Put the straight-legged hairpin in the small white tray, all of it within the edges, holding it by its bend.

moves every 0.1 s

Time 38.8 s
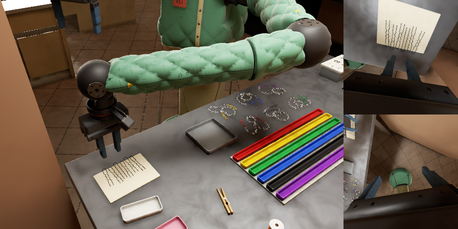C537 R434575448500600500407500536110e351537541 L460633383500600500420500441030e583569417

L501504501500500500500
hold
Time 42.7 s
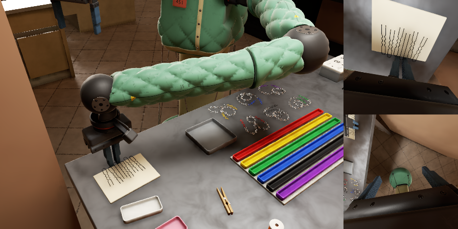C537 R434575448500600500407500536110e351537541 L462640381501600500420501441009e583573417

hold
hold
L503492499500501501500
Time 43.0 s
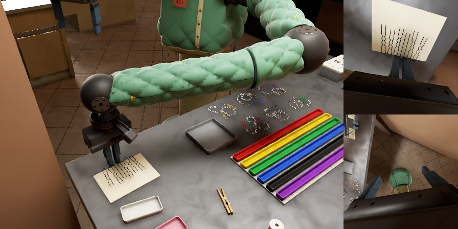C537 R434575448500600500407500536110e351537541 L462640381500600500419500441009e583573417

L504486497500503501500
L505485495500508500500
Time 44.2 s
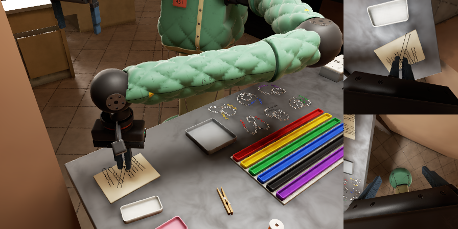C537 R434575448500600500407500536110e351537541 L472630368500600500400500508009e589568417

L512496488499519500500
L512496487500519500500
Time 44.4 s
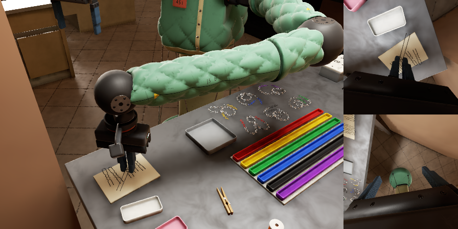C537 R434575448500600500407500536110e351538541 L475629365500600500403500522009e590568417

L511496488500518500500
L511497488500518500500
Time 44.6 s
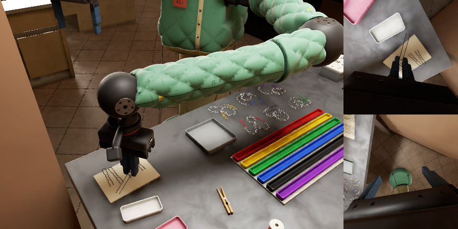C537 R434575448500600500407500536110e351538541 L477629362500600500407500536009e591568418

L512497488500519500500
L512498488500519500500
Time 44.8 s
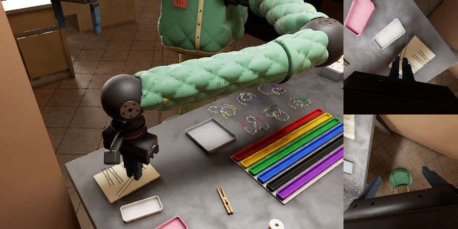C537 R434575448500600500407500536110e351538541 L479629360500600500413500549009e592568418

L511498489500519500500e495503500
L511499489500519500500e495502500
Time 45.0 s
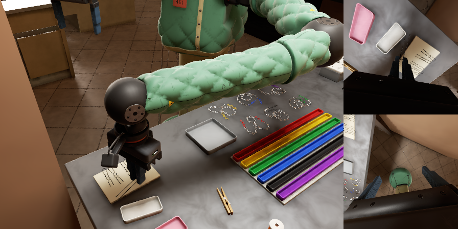C537 R434575448500600500407500536110e351537541 L481628357501600500421500561009e593568418

L512499488500519500500e495503500
L512500488500518500500
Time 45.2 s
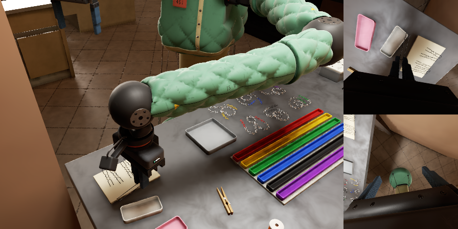C537 R434575448500600500407500536110e351538541 L484629354501600500430500572009e594568418

L511500488499518501500
L511501488499518501500
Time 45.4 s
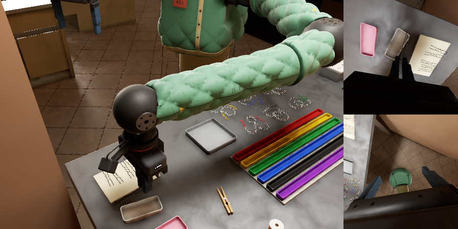C537 R434575448500600500407500536110e351538541 L486629351500600500441500581009e595568418

L511502489500518500500
L509503491500516500500
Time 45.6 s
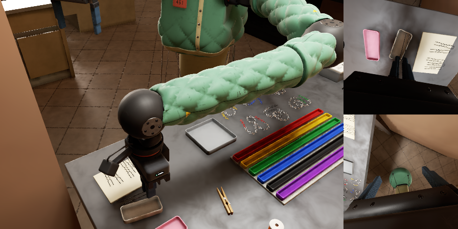C537 R434575448500600500407500536110e351538541 L488630349500600500452500588009e596569418

L507504493500513500500
L505505496500509500500
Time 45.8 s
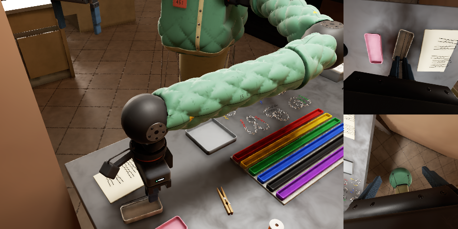C537 R434575448500600500407500536110e351538541 L490631347500600500460500592009e596570418

L503505498500506500500e491504500
L502502499
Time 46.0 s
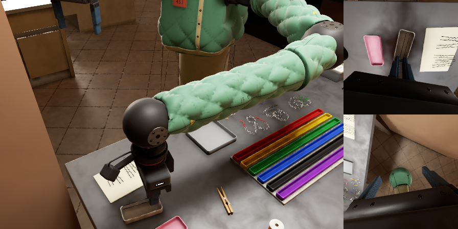C537 R434574448500600500407500536110e351537541 L490633347500600500463500593009e596570418

L501499500500501500500
hold
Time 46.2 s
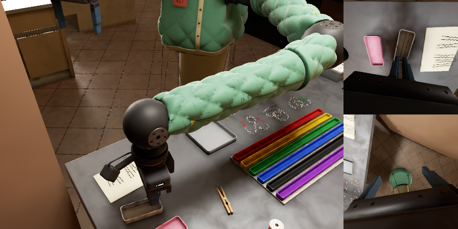C537 R434575448500600500407500536110e351537541 L490633347500600500464500593009e596570418

L501498501
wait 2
L500498502
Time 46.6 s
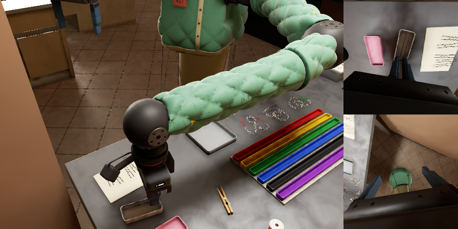C537 R434575448500600500407500536110e351537541 L490633347500600500464500593009e596570418

hold
L500498501
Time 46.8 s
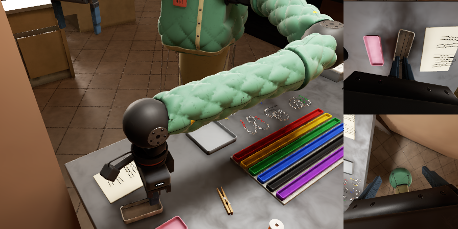C537 R434575448500600500407500536110e351537541 L490633347500600500464500593009e596570418

hold
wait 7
L501499501
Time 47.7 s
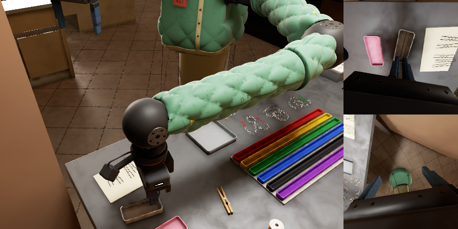C537 R434575448500600500407500536110e351537541 L490633347500600500464500593009e596570418

L501501502
L502503502
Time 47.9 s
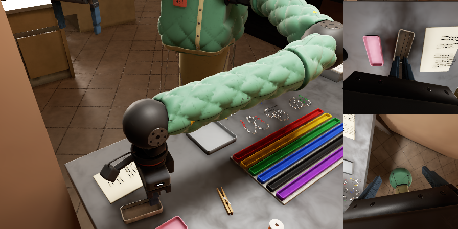C537 R434575448500600500407500536110e351537541 L490633347500600500464500593009e596570418

L502504501
L501504501
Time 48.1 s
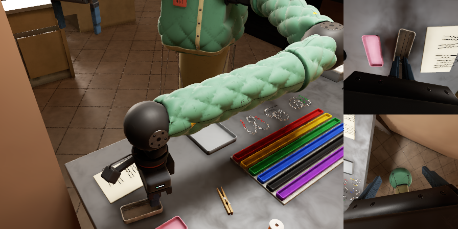C537 R434575448500600500407500536110e351537541 L490635347500600500464500593009e596571418

L501503501
L501503501
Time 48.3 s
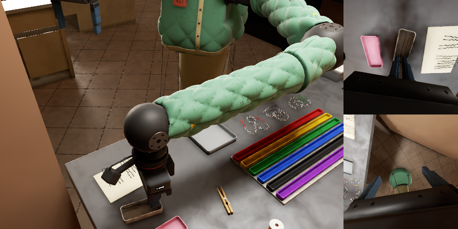C537 R434575448500600500407500536110e351537541 L490636347500600500464500593009e596571418

L501503501
L500504501
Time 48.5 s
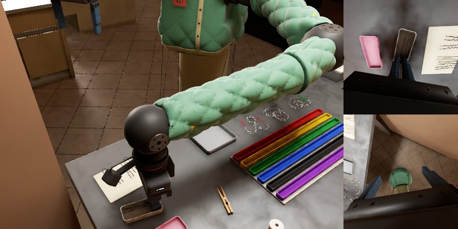C537 R434575448500600500407500536110e351537541 L490637347500600500464500593009e596572418

L500504501
L501503501
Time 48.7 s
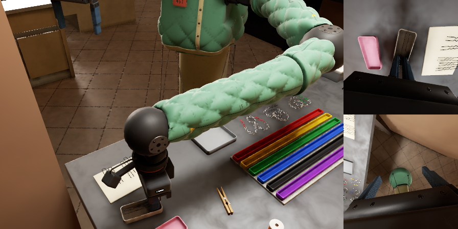C537 R434575448500600500407500536110e351537541 L490638347500600500464500593009e596573418

L501503501
L501502501500500500510
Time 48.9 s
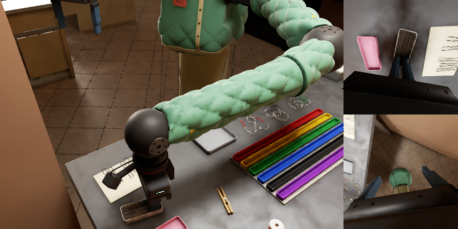C537 R434575448500600500407500536110e351537541 L490639347500600500464500593009e596573418

hold
L501499501
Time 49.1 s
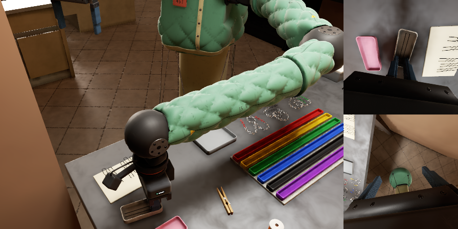C537 R434575448500600500407500536110e351537541 L490639347500600500464500593015e596573418

L501499501499500500495
hold
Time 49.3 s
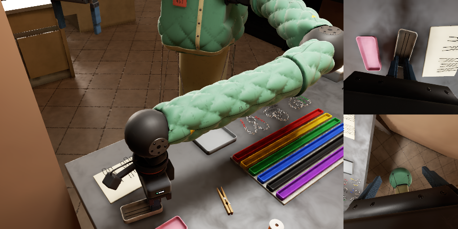C537 R434575448500600500407500536110e351537541 L490639347500600500464500593011e596573418

hold
hold
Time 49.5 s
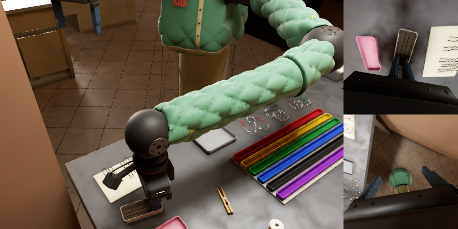C537 R434575448500600500407500536110e351537541 L490639347500600500464500593010e596573418

hold
hold
L501495501
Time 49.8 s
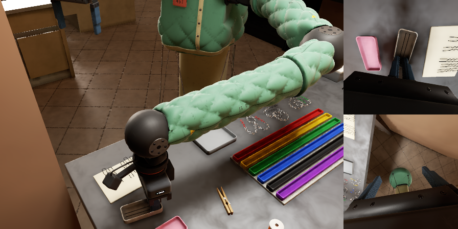C537 R434575448500600500407500536110e351537541 L490639347500600500464500593010e596573418

L501492501500500500504
L501489501
